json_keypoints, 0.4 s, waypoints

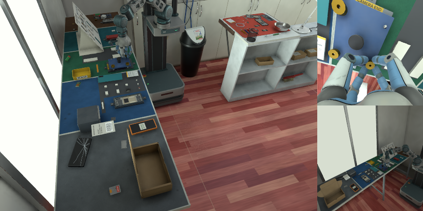R 474 -431 52, 0 0 -100, -88 47 0, 21, tips 0 -20 157, 20 0 158, 0 21 157, -20 0 157. Base. Camera 1876 -621 933, -67 22 -71, 31 95 0
{"arm": {"points": [474.4, -431.3, 171.6, 492.7, -440.9, 51.6, 456.1, -421.6, 51.6], "thumb": [0.0, -19.7, 157.2], "index": [20.0, 0.0, 157.6], "middle": [0.0, 20.6, 157.0], "ring": [-20.4, 0.0, 157.4]}, "base": [0.0, 0.0, 0.000]}

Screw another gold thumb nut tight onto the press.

{"arm": {"points": [474.7, -431.1, 171.8, 496.7, -420.3, 51.7, 452.4, -442.0, 51.8], "thumb": [0.0, -23.3, 156.9], "index": [24.1, 0.0, 157.0], "middle": [0.0, 23.9, 156.8], "ring": [-23.7, 0.0, 157.2]}, "base": [-0.1, 0.0, 0.000]}
